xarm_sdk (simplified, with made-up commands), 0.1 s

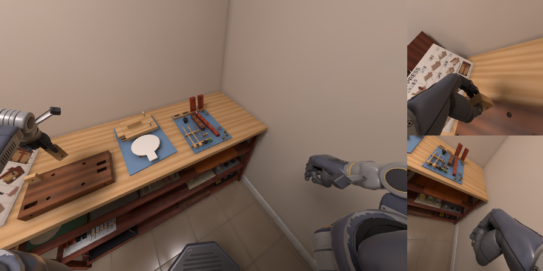R 302 -389 198, -1 0 -100, 100 1 -1, 0, tips 21 44 80, 17 48 124, 6 44 75, -10 40 66, -22 38 59. L 536 615 177, 0 0 -100, -48 -88 0, 15, tips 15 -31 124, 23 -61 125, 6 -61 125, -10 -43 56, -22 -41 51. Base. Camera 110 -5 638, 70 -6 -71, -9 -100 0
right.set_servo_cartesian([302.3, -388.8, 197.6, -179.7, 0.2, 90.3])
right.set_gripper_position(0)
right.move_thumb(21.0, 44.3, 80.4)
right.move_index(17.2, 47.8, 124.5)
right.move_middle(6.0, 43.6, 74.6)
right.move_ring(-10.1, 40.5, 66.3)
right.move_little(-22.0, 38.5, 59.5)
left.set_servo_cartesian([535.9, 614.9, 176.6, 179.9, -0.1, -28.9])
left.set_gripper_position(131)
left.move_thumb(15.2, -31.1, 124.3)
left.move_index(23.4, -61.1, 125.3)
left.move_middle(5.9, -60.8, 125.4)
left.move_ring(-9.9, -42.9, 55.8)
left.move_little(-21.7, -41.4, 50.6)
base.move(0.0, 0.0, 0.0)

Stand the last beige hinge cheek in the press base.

right.set_servo_cartesian([302.8, -388.6, 197.6, -179.7, 0.1, 90.3])
right.move_thumb(21.0, 43.8, 80.5)
right.move_index(16.9, 47.5, 124.8)
right.move_middle(5.8, 43.9, 73.8)
right.move_ring(-10.2, 39.9, 66.8)
right.move_little(-22.0, 38.5, 59.4)
left.set_servo_cartesian([536.1, 615.0, 176.5, 180.0, 0.0, -28.9])
left.set_gripper_position(4)
left.move_thumb(17.1, -49.0, 118.7)
left.move_index(21.9, -52.1, 122.4)
left.move_middle(5.5, -52.0, 121.7)
left.move_ring(-10.2, -42.4, 56.0)
left.move_little(-21.0, -40.6, 51.1)
base.move(-14.1, 3.0, 2.7)
